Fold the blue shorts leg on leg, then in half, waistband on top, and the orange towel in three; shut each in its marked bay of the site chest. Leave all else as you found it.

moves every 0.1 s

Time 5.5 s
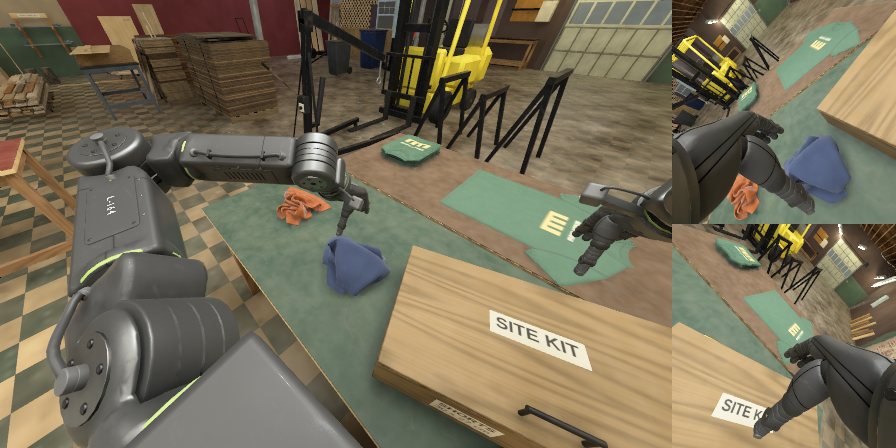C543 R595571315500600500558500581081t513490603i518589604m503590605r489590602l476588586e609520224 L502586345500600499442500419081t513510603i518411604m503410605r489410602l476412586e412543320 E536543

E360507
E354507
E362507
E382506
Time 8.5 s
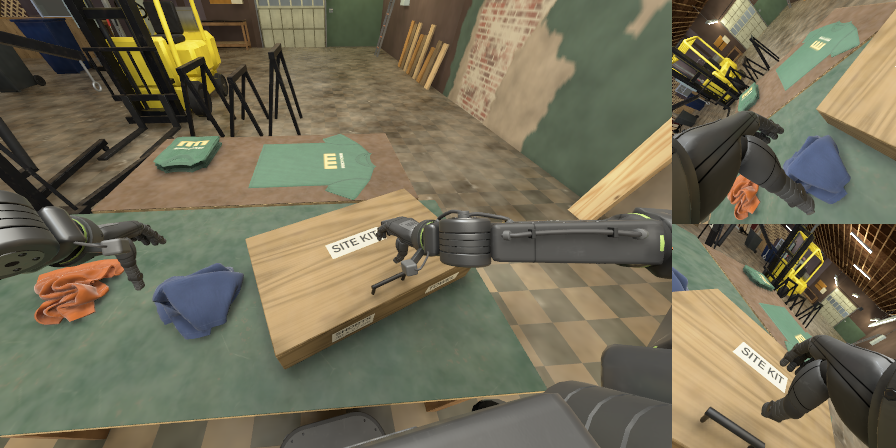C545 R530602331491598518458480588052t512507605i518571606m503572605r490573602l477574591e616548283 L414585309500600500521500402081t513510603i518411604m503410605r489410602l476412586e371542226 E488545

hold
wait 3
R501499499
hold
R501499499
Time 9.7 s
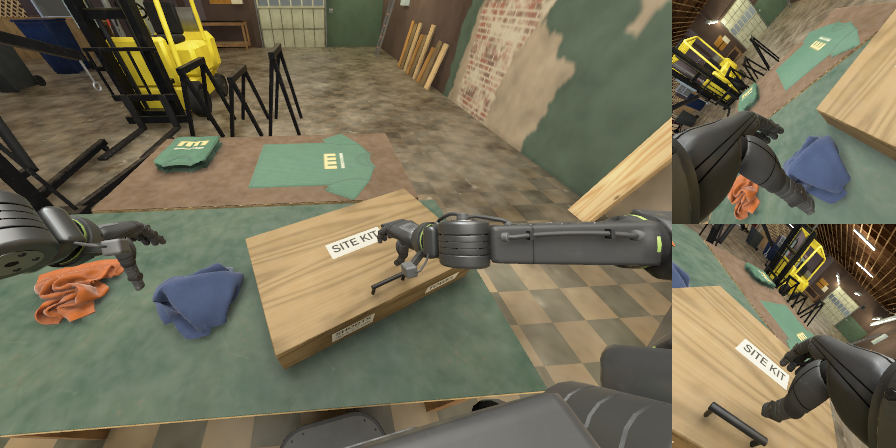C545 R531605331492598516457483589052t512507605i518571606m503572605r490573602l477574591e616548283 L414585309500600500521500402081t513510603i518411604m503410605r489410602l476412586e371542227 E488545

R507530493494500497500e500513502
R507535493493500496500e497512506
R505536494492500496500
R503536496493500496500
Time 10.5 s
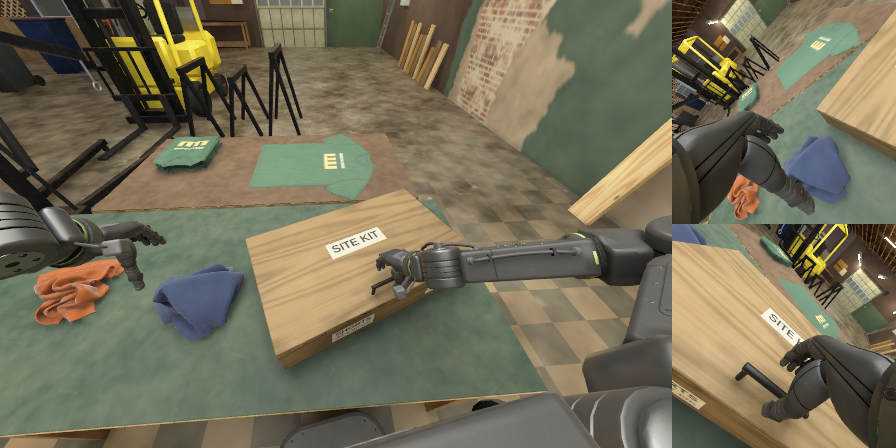C545 R533631328499600503457497590053t512507605i518571606m503572605r490573602l477574591e612556289 L414585309500600500521500402081t513510603i518411604m503410605r489410602l476412586e371542226 E488545

R500524498
R500513499
hold
hold
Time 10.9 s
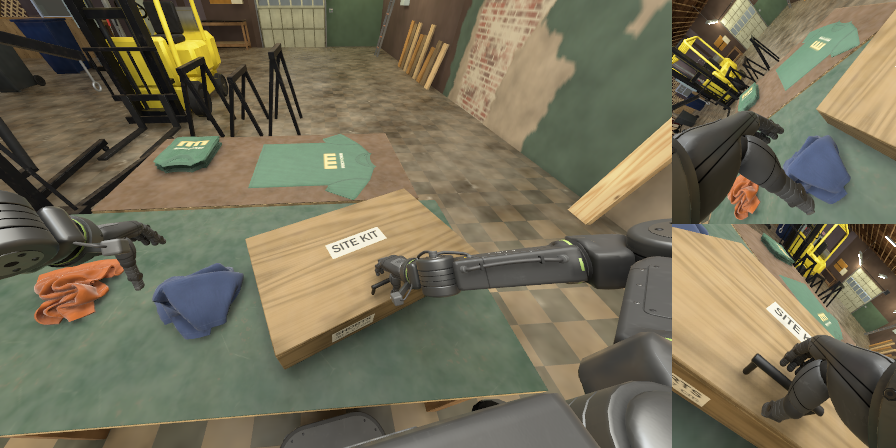C545 R533635328499600503457497590053t512507605i518571606m503572605r490573602l477574591e611559290 L414585309500600500521500402081t513510603i518411604m503410605r489410602l476412586e371542226 E488545

hold
Ri500499500m500497500r500497500l500496500
Rt500503500i500496500m500495500r500495500l500493500
Rm500495500r500495500
Ri500496500m500495500r500495500l500494500
Rt500503500i500495500m500495500r500495500l500493500
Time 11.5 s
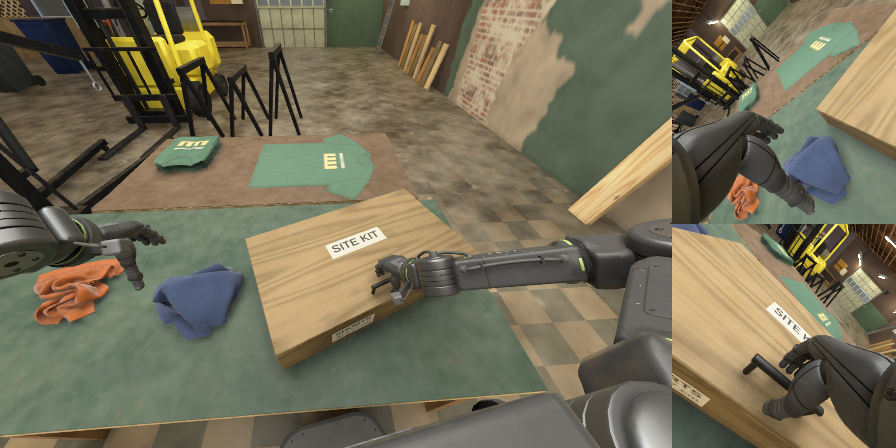C545 R533635328499600503457496590045t512509605i518567606m503567605r490567602l477567591e611559290 L414585309500600500521500402081t513510603i518411604m503410605r489410602l476412586e371542226 E488545

Rt500503500i500495500m500495500r500495500
Rt500503500i500494500m500495500r500495500l500494500
Rt500504500i500494500m500495500r500495500l500495500
Rt500505500i500493500m500495500r500495500l500494500
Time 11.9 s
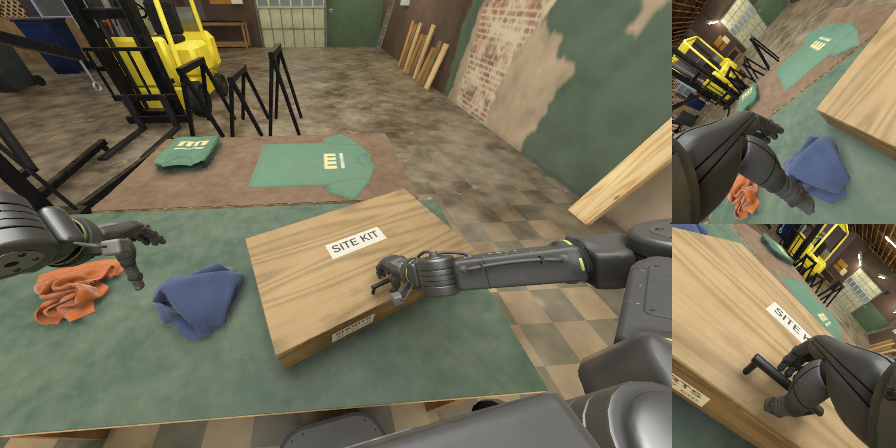C545 R533635328499600503457496590036t512513605i518561606m503561605r490561602l476559591e611559290 L414585309500600500521500402081t513510603i518411604m503410605r489410602l476412586e371542226 E488545

Rt500506500i500493500m500495500r500495500l500495500
Rt500506500i500493500m500495500r500495500l500495500
Rt500507500i500493500m500495500r500495500l501495500
Rt500507500i500493500m500495500r500495500l501495500
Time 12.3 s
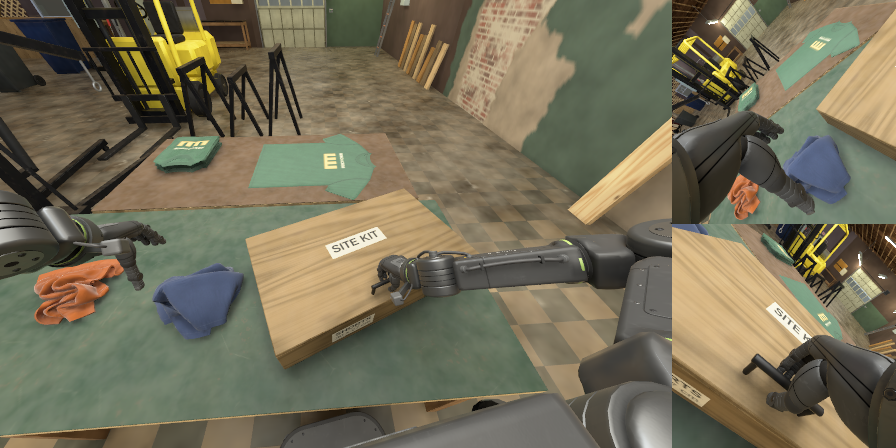C545 R533635328499600503457496590021t512520605i518552606m504555605r490555602l476553591e611559290 L414585309500600500521500402081t513510603i518411604m503410605r489410602l476412586e371542226 E488545

Rt500507500i500493500m500495500r500495500l500495500
Rt500507500i500493500m500495500r500495500l500496500
Rt500507499i500493499m500494499r500495500l500496500
Rt500507500i500495499m500494500r500494500l500496500
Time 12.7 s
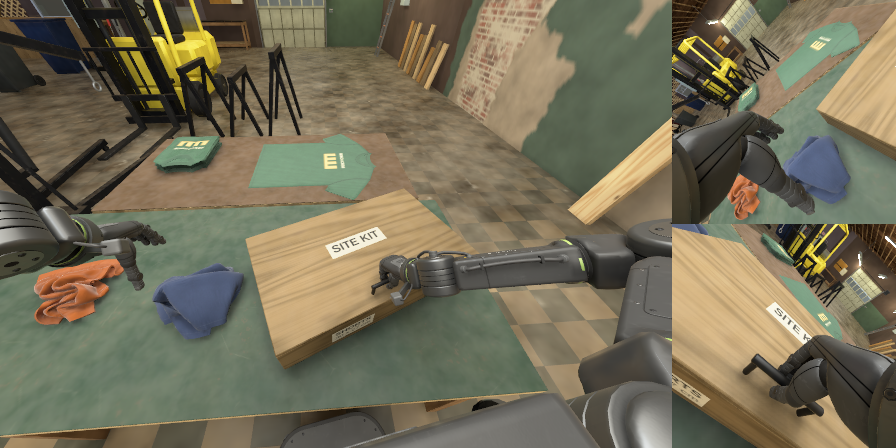C545 R533635328499600503457496590006t512528605i518545606m504548605r490549602l477548592e611559290 L414585309500600500521500402081t513510603i518411604m503410605r489410602l476412586e371542226 E488545

Rt500506500i500497499m500495500r500494500l500501500
Rt500501500m500495500r500495500
R501500498t502514494i499490496m500498498r500493500l501499500
Rt504527486i498483492m500496496l501499500
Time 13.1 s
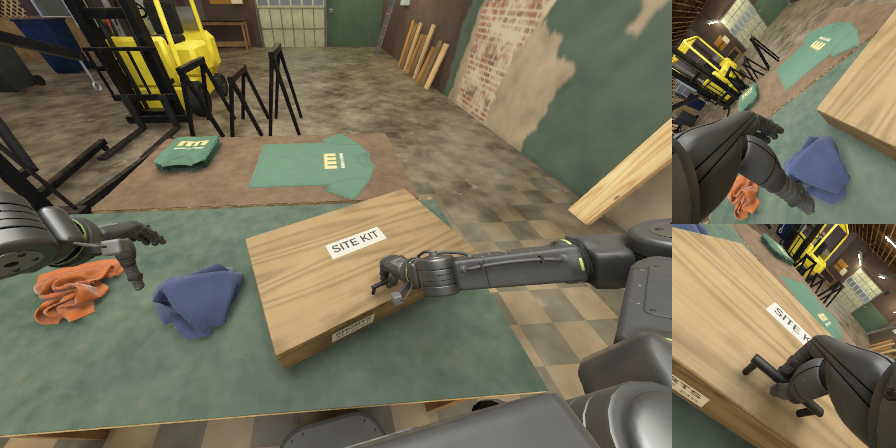C545 R533635328499600503457497590000t513530605i518544606m504542605r489542603l477548592e611559290 L414585309500600500521500402081t513510603i518411604m503410605r489410602l476412586e371542226 E488545

Rt505535479i497478488m500494495l500498499
Rt505533481i497479489r501494497l500497499
Rt504530483m501497499r502493496
Rl501497499
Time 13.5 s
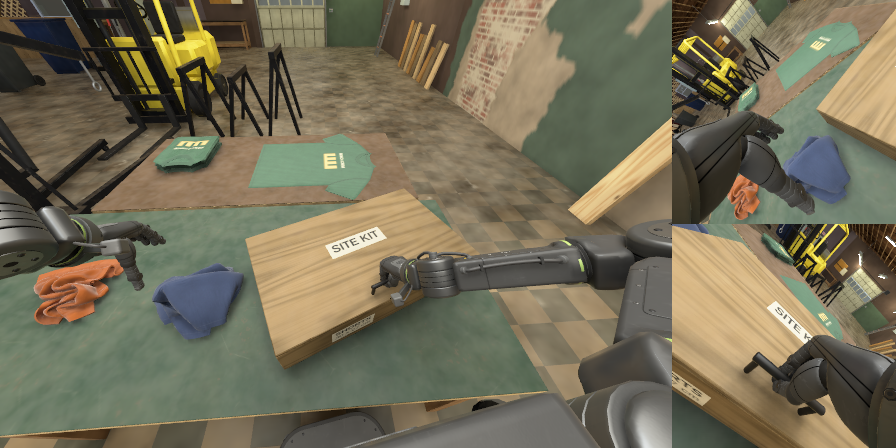C545 R533636328499600503457497590000t513534603i518541605m503539602r489539602l476547592e611560290 L414585309500600500521500402081t513510603i518411604m503410605r489410602l476412586e371542226 E488545

Rl501497499
R500496499r501496498
R499495499
hold
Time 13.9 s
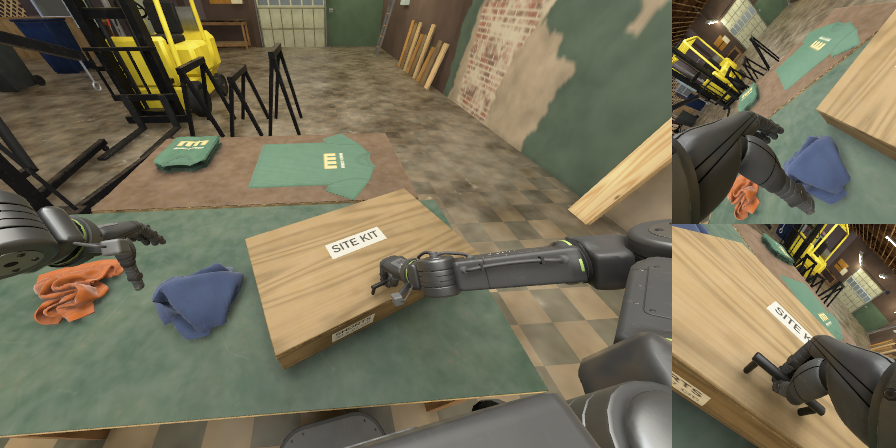C545 R533636328498600503457497590000t513534603i518541605m504539602r490539602l477547592e611559290 L414585309500600500521500402081t513510603i518411604m503410605r489410602l476412586e371542226 E488545

hold
hold
hold
R499494500500500499500 L501501500501501498500t500495501i500505501m500506500r500506500l500504502
R499491501 L504503502503502495500t500489501i500511501m500511500r500511500l500508504
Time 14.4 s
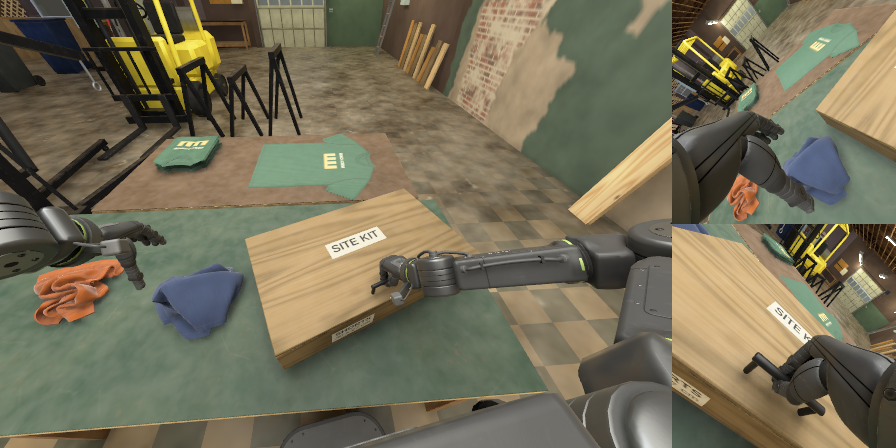C545 R533635328499600503456497590000t513534603i518541605m504539602r490539602l477547592e611559290 L414585309501600500520500402081t513508604i518414605m503414605r490413602l476414587e371543226 E488545

R498486502499500499500 L507505504504504492500t500492501i500511501m500512500r500512500l500508504
R498483502 L509506507505506489500t500495500i500504500m500505500r500505500l500506503
R498479503498500499500 L510507508506507487500t500499500r500503500
R497477504498500498500 L510507509507507487500t500487501i500506501m500502500
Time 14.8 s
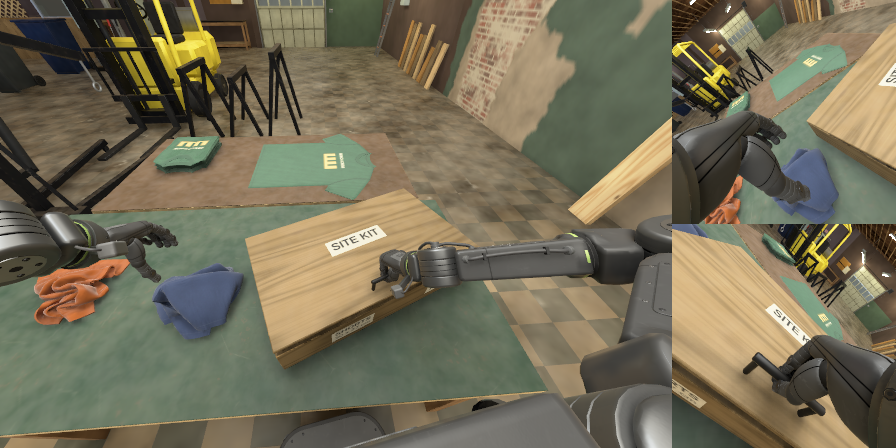C545 R533630329499600501456499590000t513534603i518541605m504539602r490539602l477547592e611557290 L418588313514599506514504401067t513500605i518421606m503421605r490422602l476422591e370545225 E488545

R497474504498500498500 L509507509507506486500t500498500i500501500m500502500
R496472505498500498500 L508506509507506486500t500491500i500504500m500503500
R496471506497501499500 L507506509507505486500t501479498i500511500m500507500
R496471507497501499500l502497499 L507505509507505487500t500499500i500499500m500501500
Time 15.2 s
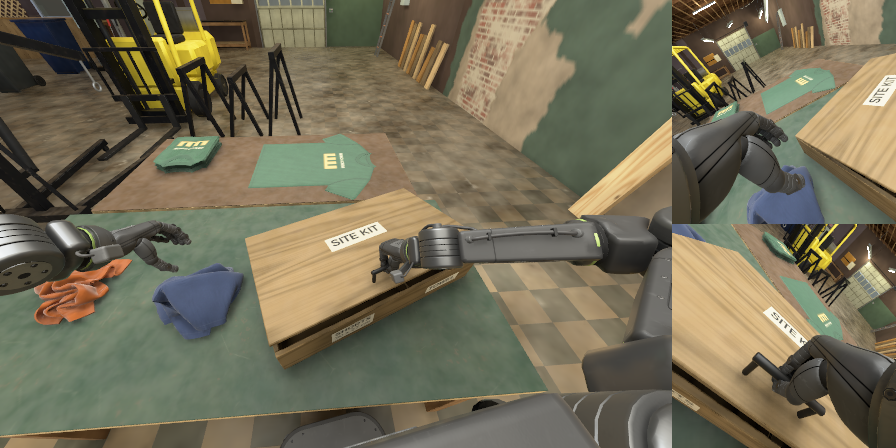C545 R532622331501600498457503590000t513534603i518541605m504539602r490538602l477547592e611554290 L421590316531594512508510401043t513484605i518430606m503427605r490423602l476422591e370548223 E488545

R496471508497500498500 L507504508508505487500t500509499m500498500
R495472508498500498500e495483506 L507503508508505486500t499515500i500493499
R495472509498500498500e495484506 L506502507508504486500
R495472509498500498500e492485507 L506502506508504486500t500503500
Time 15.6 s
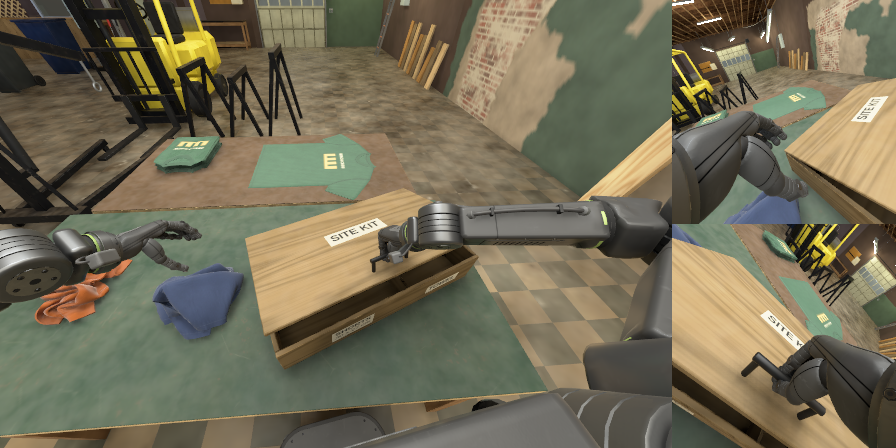C545 R531613333503600494456506590000t513534603i518541605m504539602r490538602l478547592e610549292 L425591320546587518504518402061t512497605i518424605m503424605r490423602l476422591e370550223 E488545

R494473510497500498500e494486507 L505502506508504487500
R494473510 L505501506508504486500
R494473511497500499500 L505500505508503486500
R494473512497500498500 L505500505508503486500
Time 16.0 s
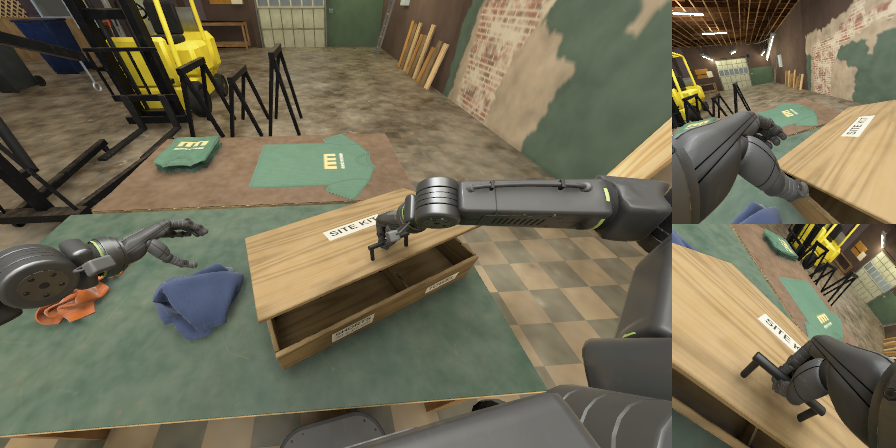C545 R529605337504599491456510589000t513534603i518541605m504539602r490538602l478547592e608545294 L427591322561576523503527404062t513498605i518424605m503423605r490423602l476422591e370551223 E488545

R493473512 L504500504509502487500
R493474513498500498500 L503499504509502487500
R493475513498500499500 L503499503509501487500
R493476513497501499500 L503498503509501487500
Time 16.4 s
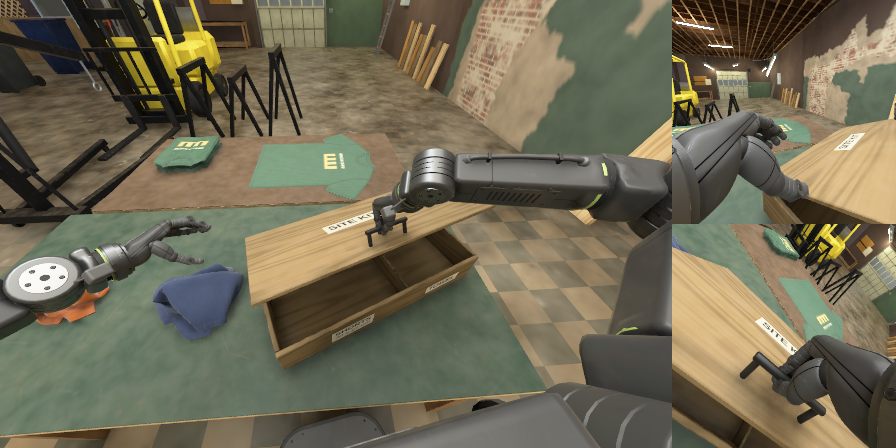C545 R527597341506599488456514589000t513534603i518541605m504539602r490538602l478547592e604542296 L429591324572563529506536407062t513498605i518424605m503423605r490423602l476422591e370556223 E488545

R493479512498501499500 L503498502508501489500
R494481511498500498500 L502498501507501490500
R495484509t504528484r500497498l501497499 L501498500507501492500
R495484510498500499500e489488506 L501498500507501491500
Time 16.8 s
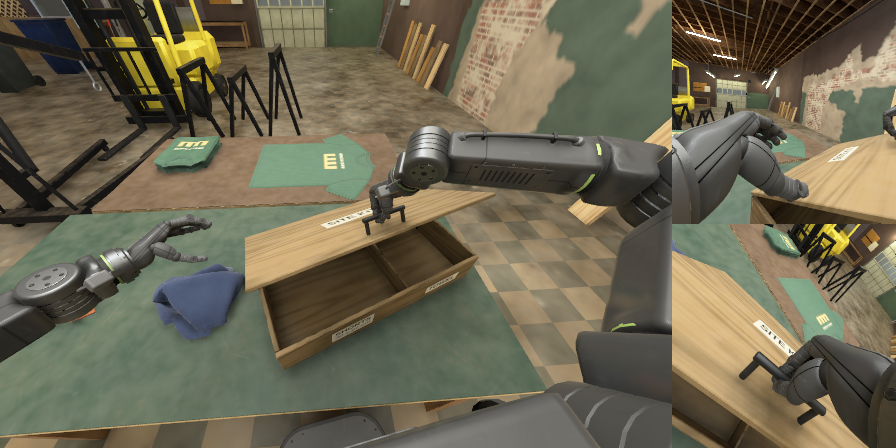C545 R525592345507599485457517589000t513535603i518541605m504539602r490538602l477547592e601539299 L430590325579552533509543410062t513498605i518423605m503423605r490423602l476422591e371565222 E488545

R494481512498500499500e487487507 L500498499508500489500
R492479515498500498500 L500498499509500488500
R492478516498500498500 L498498498510500487500
R491478517498501498500t504528485 L498498498511500487500e521553492
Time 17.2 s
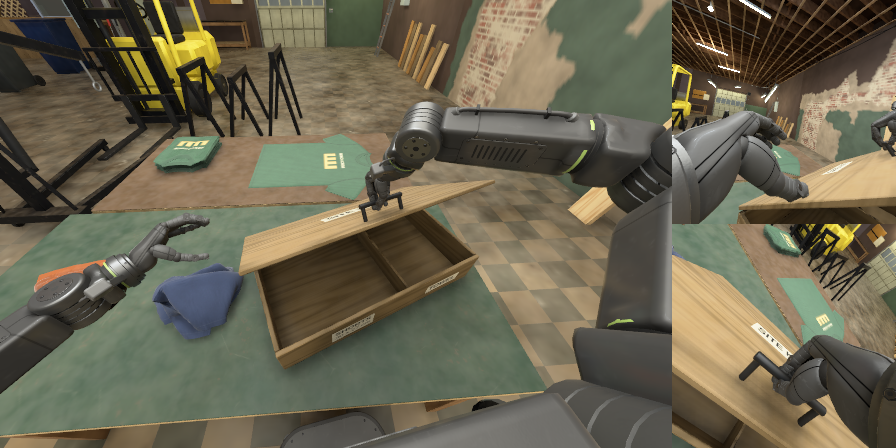C545 R523585350509598482457520588000t513535603i518541605m504539602r490537601l477547591e597534301 L430588325586536537515551415062t513498605i518423605m503423605r490423602l476422591e375580219 E488545

R491478517497501499500 L498498497511500487500e525553492
R491479518497500499500 L498498495511499488500e529552493
R491480518497500499500 L498498494511499488500e532549494
R490480519498500498500i497480489r501498499e477484509 L497499493511499488500e535547495
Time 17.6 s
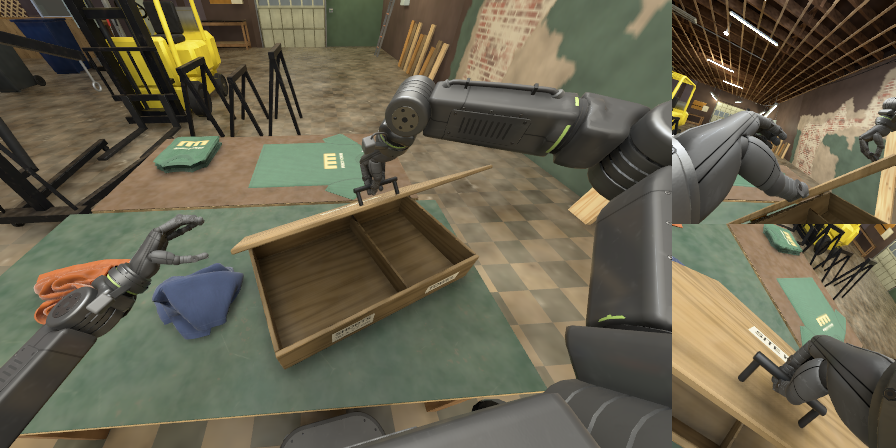C545 R520579356510597478457524587000t513535603i518541605m504539602r490537601l477547591e591531305 L429587324589518541524559423062t513498605i518423605m503423605r490423602l476422591e384598216 E488545

R490480520498500498500l501497499e474482509 L497499492511499488500e538544496
R490481520498500498500e475484508 L496500492510499489500e536538497
R492485516e478488507 L496500492508499491500e531529498
R494489511499501499500e484491504 L497500494506500494500e522519500
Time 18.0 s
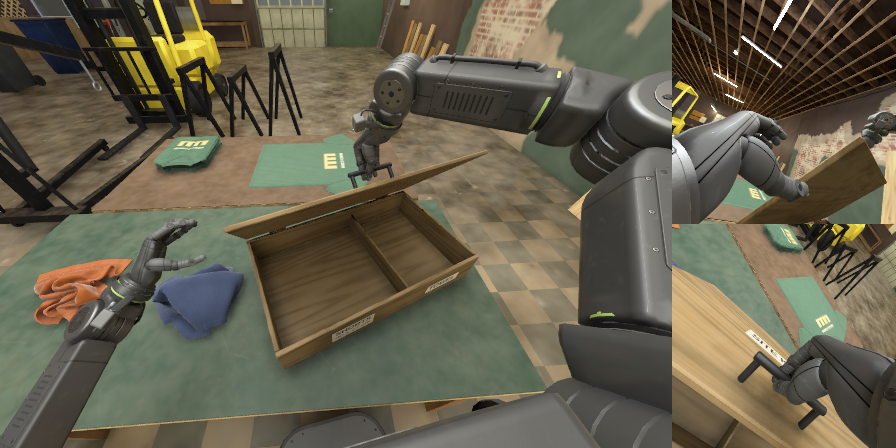C545 R517573362512596476458527586000t513535603i518541605m504539602r490537601l477546591e583526307 L428587322590502543532564430062t513498605i518423605m503423605r490423602l476422591e396611214 E488545

Rl502496499
hold
hold
Rr500499499
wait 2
Rt504527485 L500499499
L501498499
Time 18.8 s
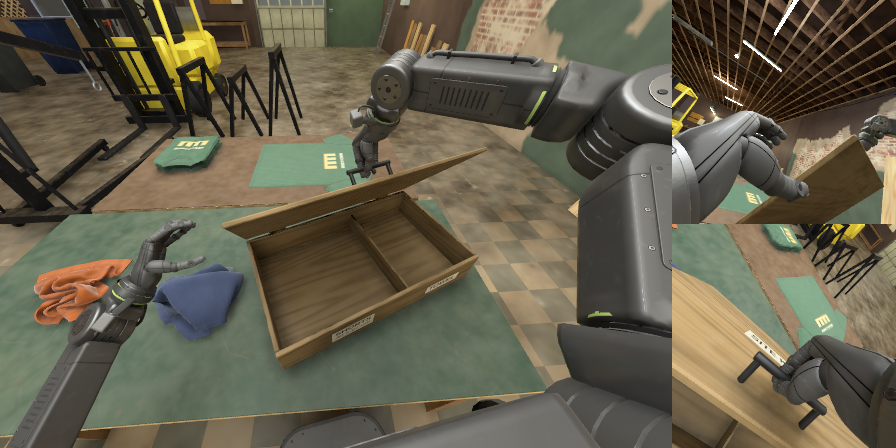C545 R516573363512596475458528587000t513535603i518541605m504539602r490538601l477546592e581525308 L428587321590500543533564431062t513498605i518423605m503423605r490423602l476422591e399614214 E488545

hold
Rr500499500
hold
hold
L505499501t500496500i500505500m500505500r500505500l501505501
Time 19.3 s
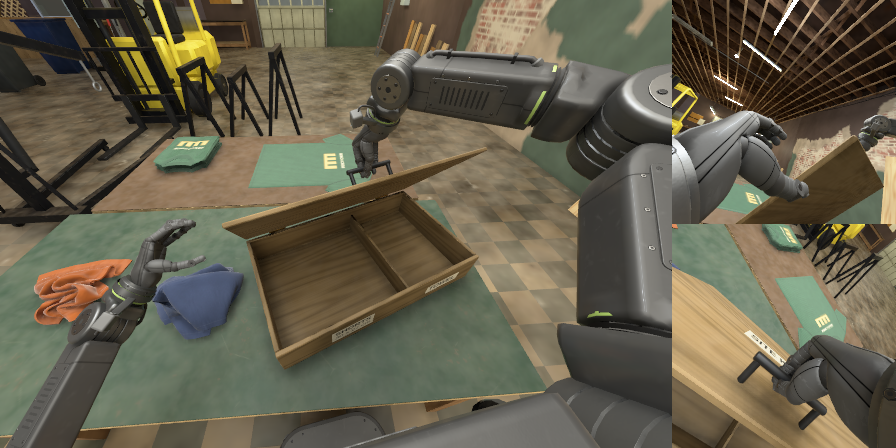C545 R516573363512596475458528587000t513535603i518541605m504539602r490538602l477546592e581525308 L428586321590500543533564431062t513497605i518424605m503424605r490423602l476422591e399614215 E488545

Rr501498499 L511499504e507506507
Rl501495498 L520499508t500496500i500505500m500505500r500505500l500505501e512510512
L526499512t499500500i500501500m500501500r500503500e516513516
L530499514t500488500i500507500m500503500l500501500e517513518
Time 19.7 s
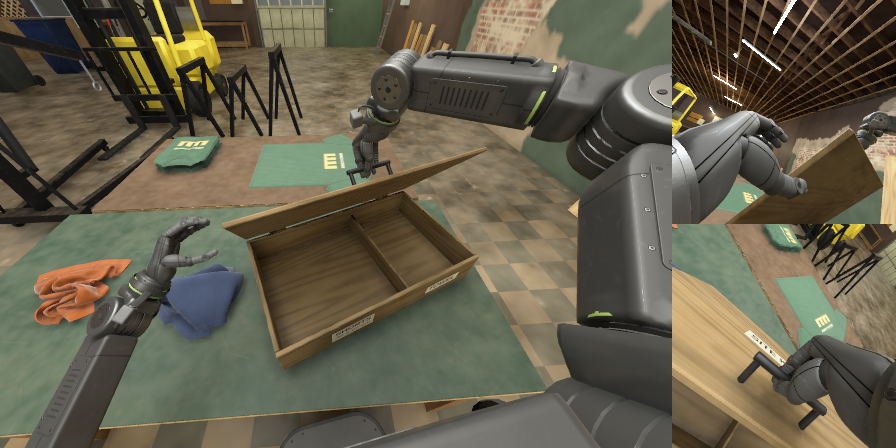C545 R516573363512596475458528587000t513535603i518541605m504539602r490538602l477546592e581525308 L435586325590500543533564431053t512494605i518429605m503428605r490429602l477428592e402616218 E488545

Rr500499499l502495498 L531499514t500499500i500502500m500502500
Rt504527486 L531499514t501493500i500505500m500503500
L530499513t500503500i500498500m499500500
L525499511m500499500
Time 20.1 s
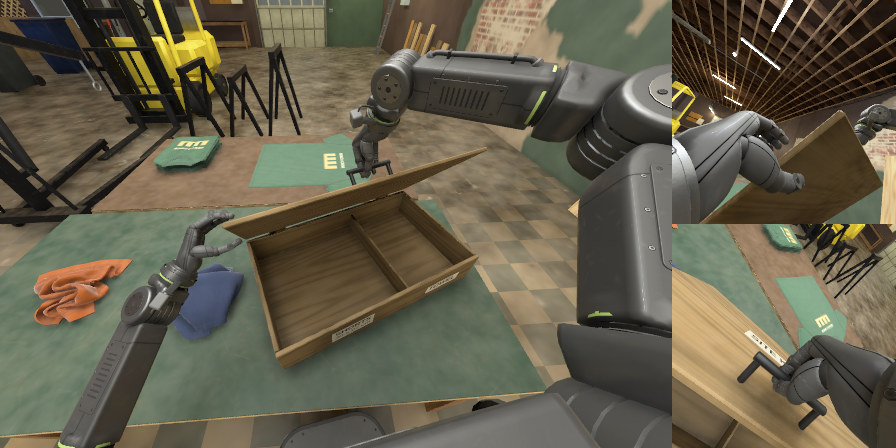C545 R516573363512596475458528587000t513535603i518541605m504539602r490538601l477546592e581525307 L446586330590500543533564431045t513489605i518432605m503431605r490429602l477428592e407620224 E488545

Rm500497498 L519499508m500499500
L511499504
L505499501
Rr499500500
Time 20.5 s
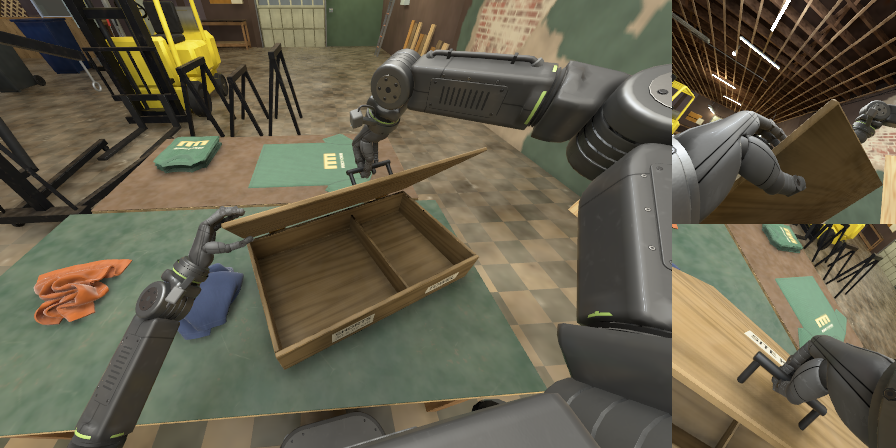C545 R516573363512596475458528587000t513535603i518541605m505539602r489538601l477546592e581525307 L450586332590500543533564431048t512491605i518431605m503430605r490429602l477428592e409621227 E488545

Rl502495498
hold
Rr501499500
hold
hold
L499500499
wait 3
Lt500496500i500505500m500505500r500505500l500504500
hold
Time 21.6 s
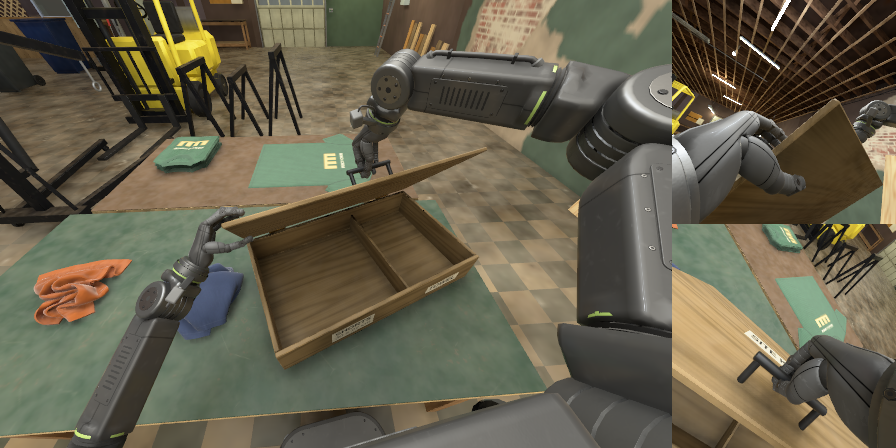C545 R516573363512596475458527587000t513535603i518541605m505539602r490538602l477546591e581525307 L450586332590500543533564431045t513489605i518433605m503432605r490432602l477431592e409621227 E488545

Li500505500m500505500r500505500l500504500
Lt500496500i500505500m500505500r500505500l500504500
Lt500496500i500505500m500505500r500505500l500504500
Lt500496500i500505500m500505500r500505500l500504500
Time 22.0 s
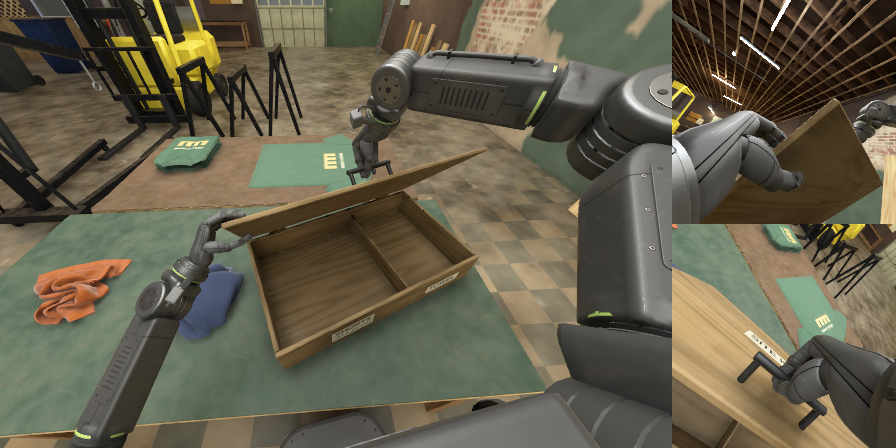C545 R516573363512596475458527587000t513535603i518541605m505539602r490538602l477546591e581525307 L450586332590500543533564431034t513485605i518439605m503439605r490438602l477436592e409621227 E488545

Lt500495500i500505500m500505500r500505500l500504500
Lt500495500i500505500m500505500r500505500l500504500
Lt500494500i500505500m500505500r500505500l500504500
Lt500494500i500505500m500505500r500505500l500505500
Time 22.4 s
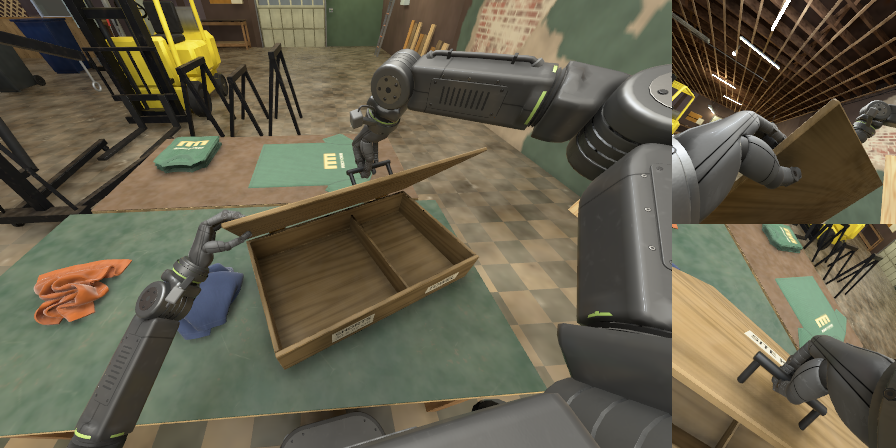C545 R516573363512596475458527587000t513535603i518541605m505539602r490538602l477546591e581525307 L450586332590500543533564431022t513479605i518445605m503445605r490444602l477440592e409621227 E488545

Lt500494500i500505500m500505500r500505500l500505500
Rt504526486 Lt500494500i500505500m500505500r500505500l500505500
Lt500494500i500505500m500505500r500505500l500505500
Lt500494500i500505500m500506500r500505500l500505500
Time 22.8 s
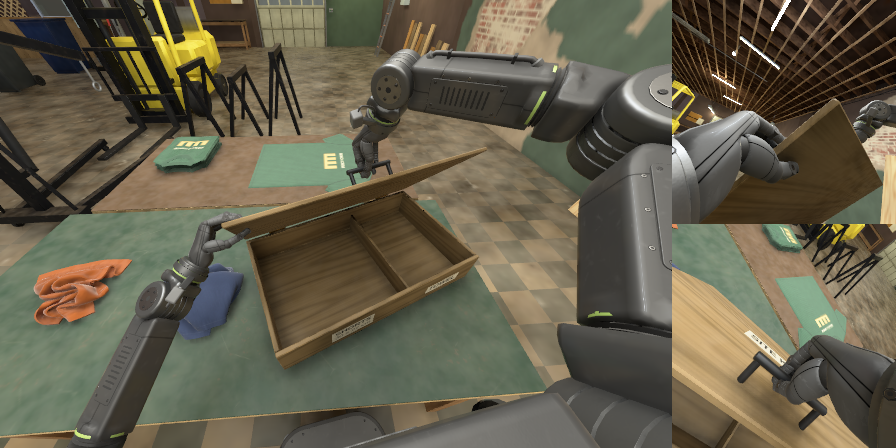C545 R516573363512596475458527587000t513535603i518541605m505539602r490538602l477546591e581525307 L450586332590500543533564431009t513472605i518451606m503451606r490450602l477447592e409621227 E488545

Lt500494500i500506500m500506500r500505500l500506500
Lt500497499i500504500m500502500r500506500l500506500
Rl503494498 Lt501484494i499507497m500504498r500502499l500507500
Lt503471486i499514493m501507495r500505498
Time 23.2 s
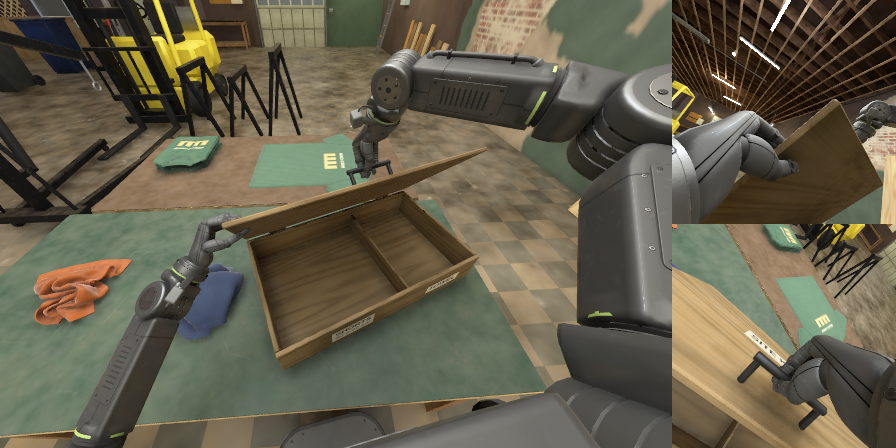C545 R516573363512596475458527587000t513535603i518541605m505539602r490538602l478546592e581525307 L450586332590500543533565431006t513471605i517453606m503453606r489453603l476453592e409621227 E488545

Lt505463479i499518490m501510494r501506497l501503499
Ll502504499
Lt505464479i499519491m500510495
Ll501504499
Ri497481490
Rl502494497 Ll501505498
L500499498499500499500
hold
Rt504526487r500497498l502495498
hold
Rt502514495i498490496m500499500r500499499l501497499
Rt500500499i500499500m500500501r500501501l501500500
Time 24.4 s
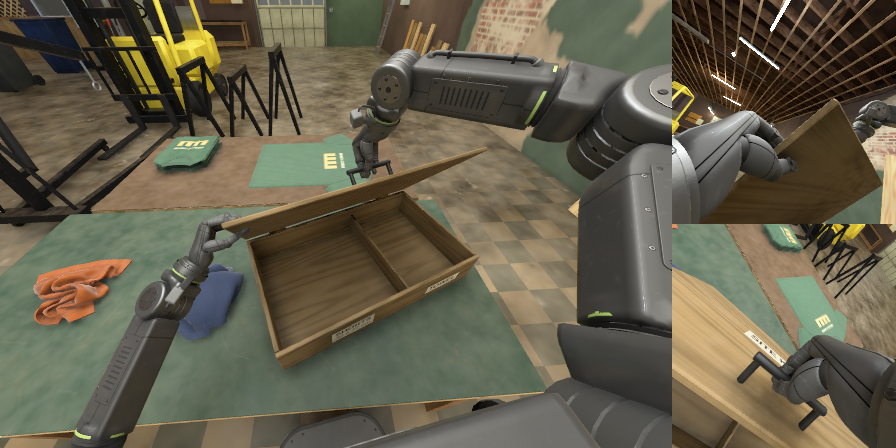C545 R516573363512596475458528587000t513534603i518541605m505538602r490537601l477545591e581525307 L450586332590500543533565431004t512470605i517454605m503453605r490453602l476454592e409621227 E488545

Rt500499500i500501500m500501500r500502501l500501500 Ll503504499
Rt500499500i501501500m500502500r500502500l500502500
Rt500499500i500502500m500503500r500503500l500502500
Rt500499499i500503500m500504500r500503500l500502500
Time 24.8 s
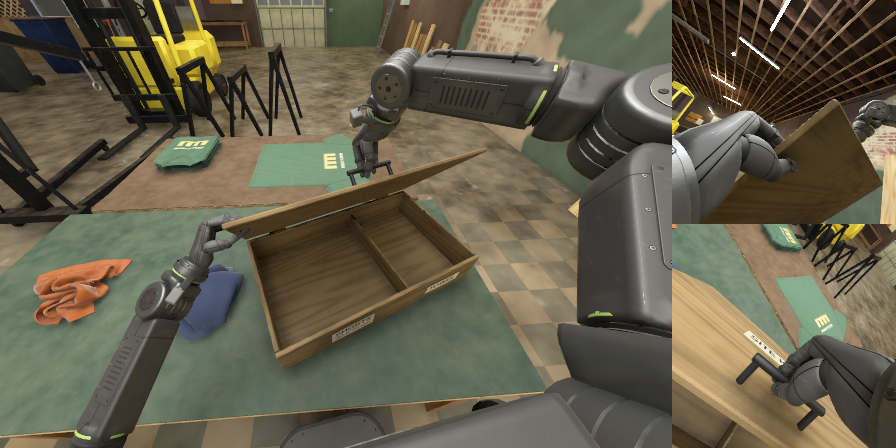C545 R516572363512596475458527587000t513531604i518543605m505540602r489540602l477548591e581525307 L450586332590500543533565431004t512470605i517454605m503453605r490453602l476454593e409621227 E488545

Rt500492500i500513501m500511502r500514501l499507500
Rt500484500i500517500m500515502r500521500l499513500
Rt500482500i500516500m499516503r500517500l500511501 L499499499
Rt500491500i500509499m499512501r500510500l500510500
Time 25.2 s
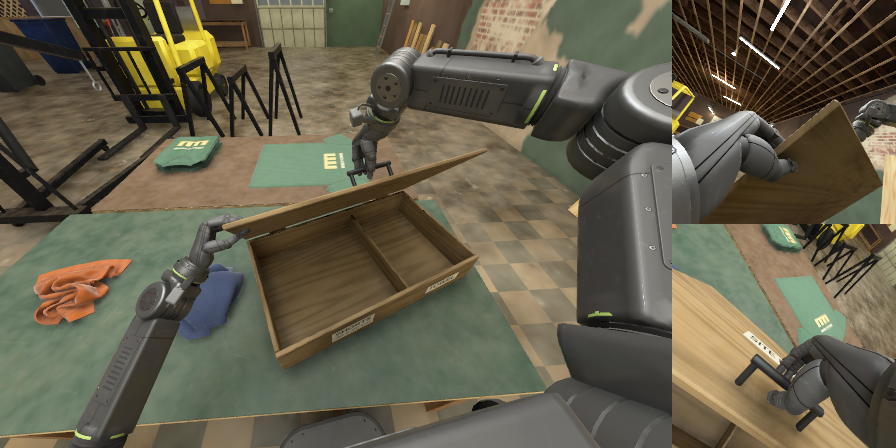C545 R516572363512596475459527587027t513517604i518559606m504555604r489558602l476559592e581525307 L450586332590500543533565431004t512471605i517455605m503454605r490453602l476454593e409621227 E488545

Rt500499501m499507501r500505500l501506500 Li500517491m501508496
Rt500502501
hold
Rt500501500m500501500
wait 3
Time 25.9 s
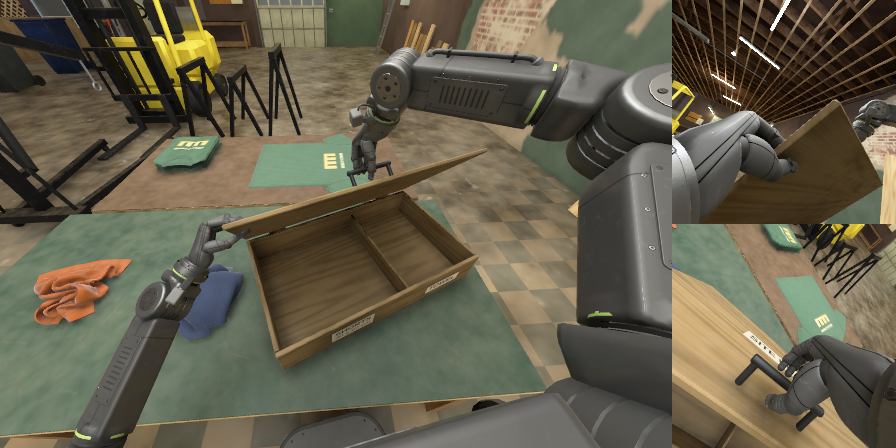C545 R516572363512596475459527587034t513516605i518562605m503562605r489563602l477565592e581525307 L450586332590500543533565431004t512471605i517455605m504454605r490453602l477454593e409621227 E488545

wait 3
R500501499
hold
hold
R500500498
Li500516492l501504498
hold
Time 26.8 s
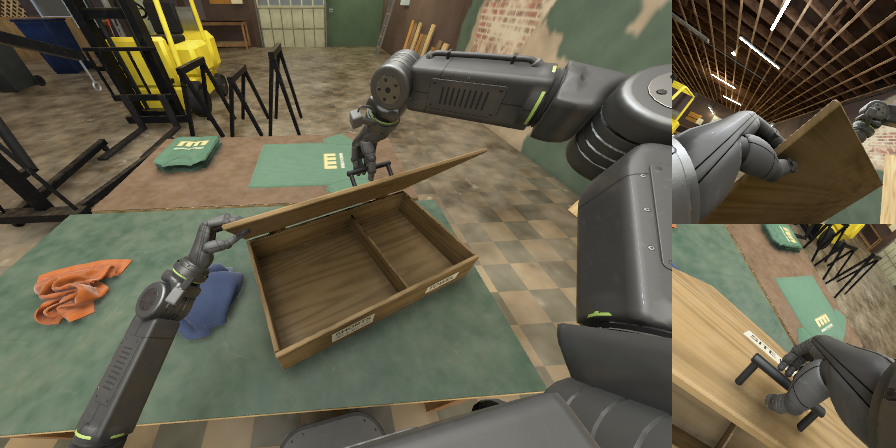C545 R516573363512596475459527587034t513516605i518562605m503562605r489563602l477565592e581525308 L450586332590500543533565431004t512471605i516455605m504454605r490453602l476454592e409621227 E488545

R499498499
R497490502e493493500
R495479506e487486499
R495467508e483480498
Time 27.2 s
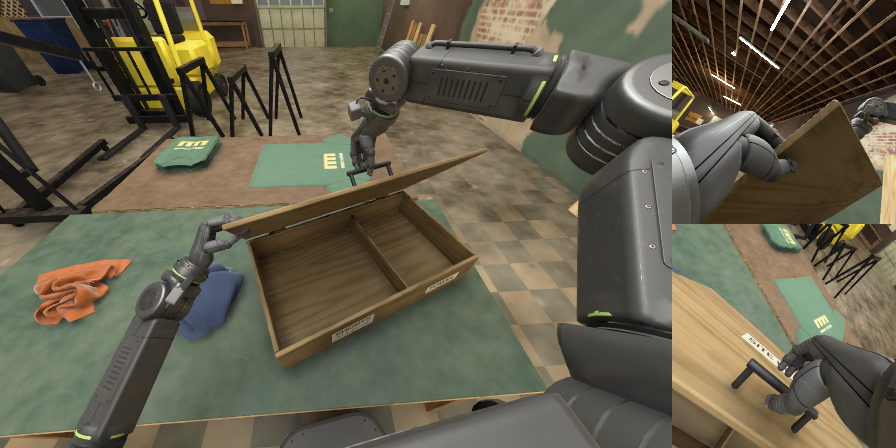C545 R515569364512596475459528587034t513516605i518562605m503562605r489563602l477565592e579523307 L450586332590500543533565431004t512471605i516455605m504454605r490454602l476454592e409621227 E488545

R497460507e483477495
R503459499502500501500e494478490
R510461490505500502500
R522465478506500503500e527483475
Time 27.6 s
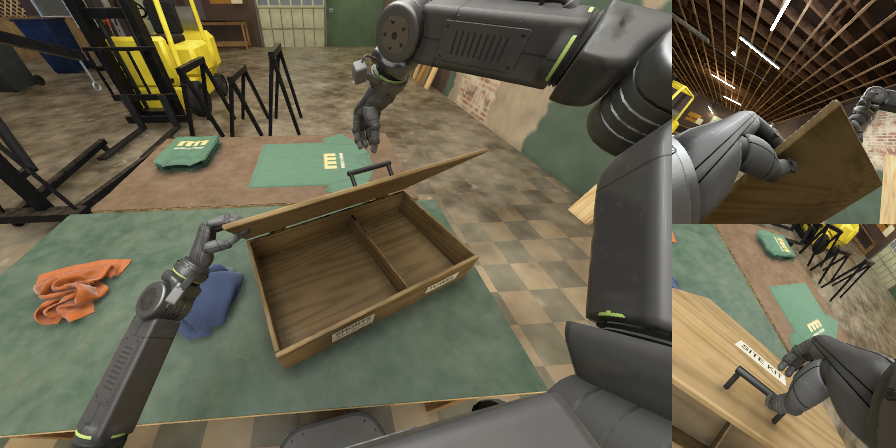C545 R517555364511597478458524588034t513516605i518562605m503562605r489563602l477565592e578515304 L450586332590500543533565431004t512471605i516455605m504454605r490454602l476454592e409621227 E488545

R531468469507500503500e537485468
R537474463506500503500e545492464
R540480461506500503500e548502464
R540489463506503502500
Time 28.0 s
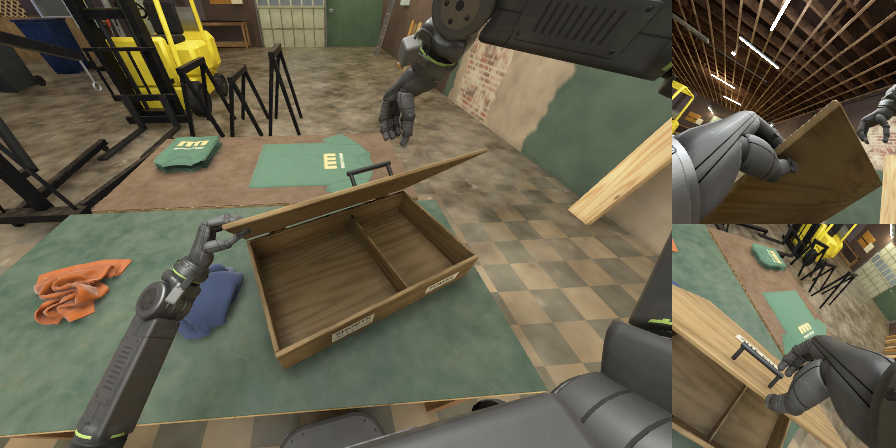C545 R530547352507599486458515589034t513516605i518562605m503562605r489563602l477565592e592512292 L450586332590500543533565431005t512471605i516455605m504454605r490454602l476454592e409621227 E488545

R539496465506506502500
R538502467506509502500
R538506468506511502500
R539510469506512502500
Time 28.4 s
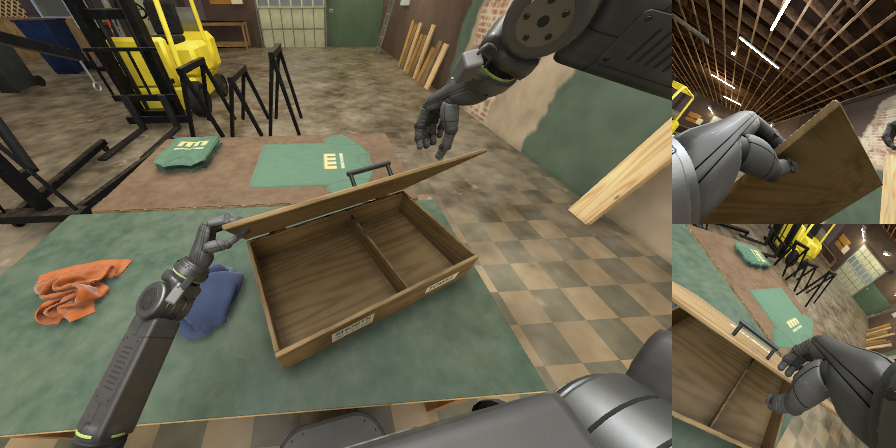C545 R543547342503600494467506594034t513516605i518562605m503562605r489563602l477565592e608520281 L450586332590500543533565431005t512471605i516455605m504454605r490454602l476454592e409621227 E488545

R539514470506512502500
R535516475505510501500e528537473 Lt507463479m500507497l503504499
R527515480504508501500e520527476
R515510488e511514484
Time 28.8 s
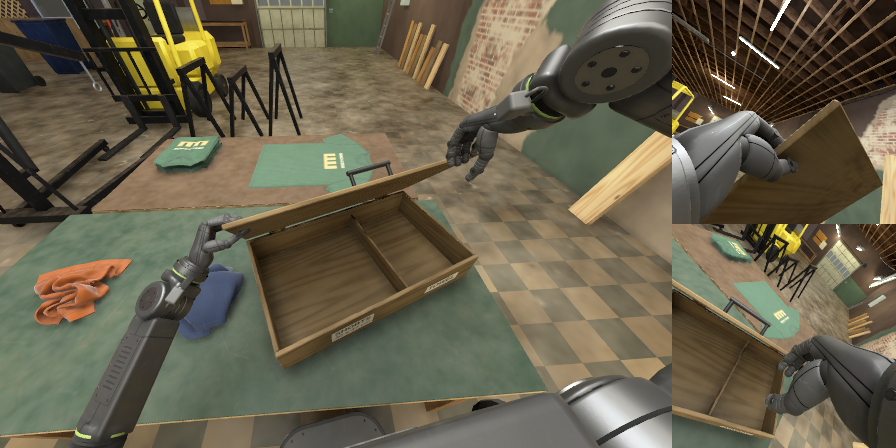C545 R554552334500600501478499598034t513516605i518562605m503562605r489563602l477565592e618532271 L450586332590500543533565431005t512471605i516455605m504454605r490454602l477454592e408621227 E488545

hold
R501501497
hold
hold
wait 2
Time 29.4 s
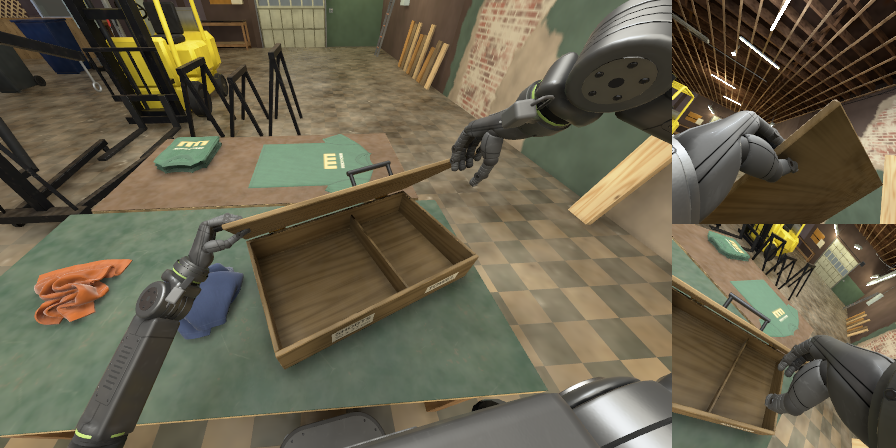C545 R556553333500600500479500598034t513516605i518562605m503562605r489563602l477565592e620534269 L450586332590500543533565431005t513471605i516455605m504454605r490454602l477454592e409621227 E488545

L497496503498500499500
L496492507496500498500
L493489511494499497500
L492487514492499496500
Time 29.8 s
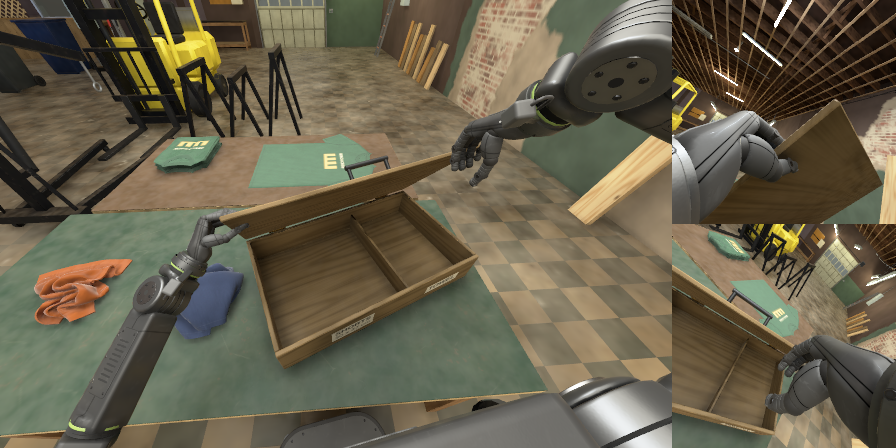C545 R556553333500600500479500598034t513516605i518562605m503562605r489563602l477565592e620534269 L448584335590500543534561428005t513471605i516455605m504454605r490454602l477454592e406619229 E488545

L491485517491500495500
L489484520490500495500
L489484522489500495500
L488484523489499495500
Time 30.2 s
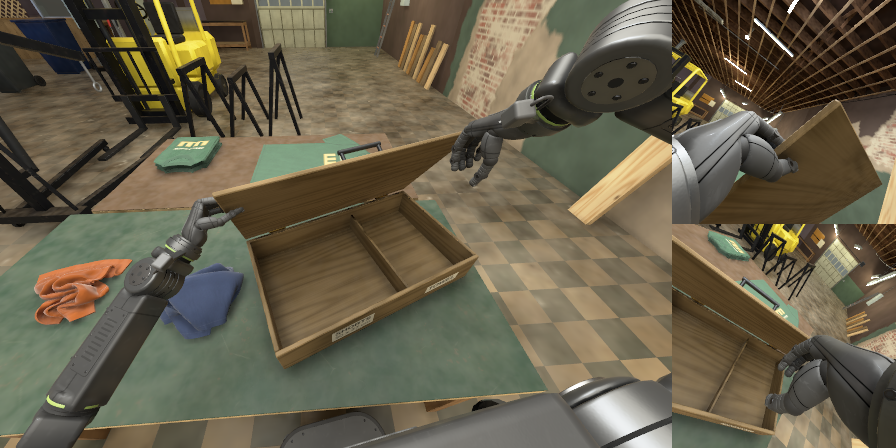C545 R556553333500600500479500598034t513516605i518562605m503562605r489563602l477565592e620534269 L445579342591500543537550422005t513471605i516455605m504454605r490454602l477454592e397611236 E488545

L488485523489499494500
L488486524489499494500i500515493l501504498
L488487524489500495500
L488488524489500495500i499514494
